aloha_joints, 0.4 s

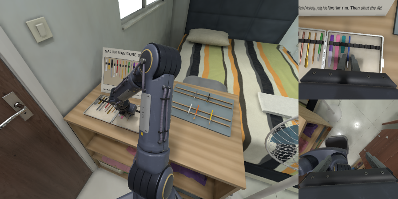R joints 24 -25 26 104 -9 98 -2, 240 -259 322, 0 0 -100, 0 -100 0, 110. L joints 36 21 -68 115 69 41 -103, 105 612 25, 26 27 -92, 72 -69 0, 15. Torso joints 443. Base. Head 67 44. Camera 2 77 660, 28 66 -70, 92 -39 0
[0.626, 0.364, -1.188, 2.004, 1.210, 0.721, -1.791, 0.13, 0.427, -0.432, 0.459, 1.820, -0.164, 1.711, -0.028, 1.00, 0.443, 0.000, 0.000, 0.000, 1.174, 0.773]

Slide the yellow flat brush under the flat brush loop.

[0.625, 0.364, -1.188, 2.002, 1.209, 0.722, -1.790, 0.09, 0.427, -0.432, 0.459, 1.820, -0.164, 1.711, -0.028, 1.00, 0.442, 0.000, 0.000, 0.000, 1.173, 0.773]
